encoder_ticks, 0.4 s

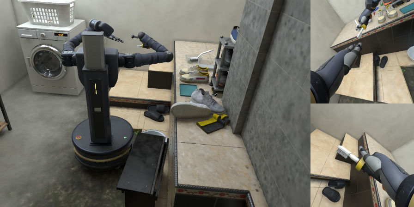R joints 86 74 -65 122 53 -93 66, 517 -378 835, 17 -12 -98, 88 -42 21, 0, tips 65 96 78, 21 43 89, 5 38 83, -11 38 78, -29 43 69. L joints 85 17 -58 80 97 -77 -11, 541 -56 856, -10 -17 -98, -26 96 -14, 30, tips 55 -104 75, 27 -143 97, 4 -153 102, -18 -145 98, -40 -123 85. Torso joints 401. Base. Camera -1614 -271 1564, 85 -9 -53, -7 -100 6
3031,2887,1304,3437,2654,994,2795,0,65,96,78,21,43,89,5,38,83,-11,38,78,-29,43,69,3015,2239,1389,2960,3148,1172,1925,30,55,-104,75,27,-143,97,4,-153,102,-18,-145,98,-40,-123,85,401,0,0,2048

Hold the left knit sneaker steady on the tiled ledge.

3031,2886,1304,3437,2655,993,2794,0,64,95,80,21,42,82,5,38,76,-11,37,73,-29,42,67,3015,2239,1389,2960,3148,1172,1925,30,56,-104,75,27,-143,97,4,-152,103,-18,-145,98,-40,-123,85,402,-4,0,2043
